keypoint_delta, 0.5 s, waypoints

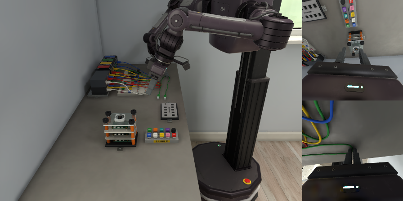R 94 623 1555, 43 90 -6, 14 0 99, 4. L -12 391 833, -37 93 9, -26 -1 -97, 40. Base. Camera 640, -1 47 88, 100 3 0

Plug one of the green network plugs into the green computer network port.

R495491500500500489503500512 L500500500 B500500500
